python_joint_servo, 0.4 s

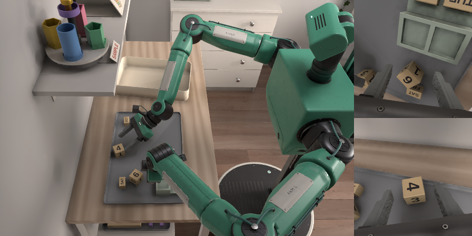R joints 99 19 -122 94 -151 40 96, 739 1 73, 75 31 -58, 39 -92 0, 66. L joints 98 44 -107 102 -88 56 -120, 631 159 88, 20 -30 -93, -2 95 -31, 66. Torso joints 568. Base. Camera 583 751 1060, -5 -66 -75, -100 4 4
right.servo_j([1.727, 0.326, -2.136, 1.634, -2.641, 0.705, 1.668])
right.gripper.move(0.066)
left.servo_j([1.707, 0.765, -1.865, 1.782, -1.532, 0.983, -2.088])
left.gripper.move(0.066)
torso.move(0.568)
base.move(0.000, 0.000, 0.000)

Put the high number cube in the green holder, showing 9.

left.servo_j([1.699, 0.746, -1.879, 1.774, -1.659, 0.932, -2.299])
